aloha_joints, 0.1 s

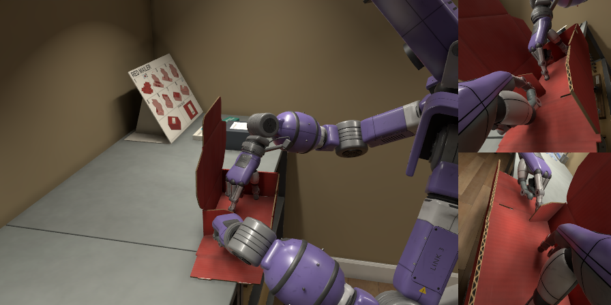R joints 89 13 -51 79 68 -75 -30, 562 54 813, 1 0 -100, 20 98 0, 73, tips 15 -13 122, 15 106 123, 6 43 75, -10 40 66. L joints 39 29 14 107 75 -74 -46, 514 244 805, 29 -30 -91, -62 66 -42, 0, tips 33 -78 94, 28 -110 121, 5 -40 64, -10 -37 59. Torso joints 328. Base. Camera 152 1011 1385, 40 -84 -37, -90 -43 0
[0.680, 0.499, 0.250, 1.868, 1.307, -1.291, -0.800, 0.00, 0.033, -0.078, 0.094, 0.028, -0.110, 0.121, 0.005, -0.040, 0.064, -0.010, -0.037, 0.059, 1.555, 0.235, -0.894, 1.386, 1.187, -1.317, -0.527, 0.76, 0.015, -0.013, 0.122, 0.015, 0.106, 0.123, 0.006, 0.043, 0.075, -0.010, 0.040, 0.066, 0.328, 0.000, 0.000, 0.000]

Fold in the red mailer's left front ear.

[0.635, 0.581, 0.364, 1.807, 1.470, -1.370, -0.908, 0.00, 0.033, -0.078, 0.095, 0.028, -0.110, 0.121, 0.005, -0.040, 0.064, -0.010, -0.038, 0.058, 1.539, 0.238, -0.893, 1.381, 1.190, -1.302, -0.543, 0.60, 0.015, -0.007, 0.123, 0.016, 0.098, 0.126, 0.006, 0.043, 0.075, -0.010, 0.040, 0.066, 0.328, 0.000, 0.000, 0.000]
